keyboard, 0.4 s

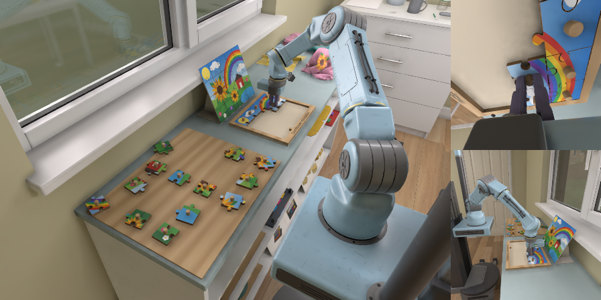R 203 672 1122, 0 100 0, -83 0 55, 10. Base. Camera 1504, 0 63 77, 100 0 0

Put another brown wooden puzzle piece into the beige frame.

> r1 z14
